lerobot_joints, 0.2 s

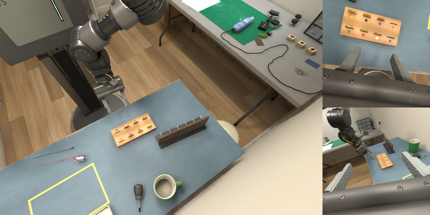R joints -2 64 12 136 -41 22 -107, 398 -242 297, 34 92 -18, 94 -34 1, 110. L joints 102 4 -119 130 -72 -33 26, 449 85 112, 45 -7 -89, -14 -99 0, 66. Torso joints 740. Camera 845 13 719, -40 31 -86, 60 80 1
{"right_j1.pos": -2.1, "right_j2.pos": 63.9, "right_j3.pos": 12.0, "right_j4.pos": 135.8, "right_j5.pos": -41.3, "right_j6.pos": 21.7, "right_j7.pos": -107.3, "right_grip.pos": 100, "left_j1.pos": 102.2, "left_j2.pos": 4.4, "left_j3.pos": -119.3, "left_j4.pos": 130.0, "left_j5.pos": -72.0, "left_j6.pos": -33.0, "left_j7.pos": 26.2, "left_grip.pos": 60, "t1.pos": 740.2}

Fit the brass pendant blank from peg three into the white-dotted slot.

{"done": true}
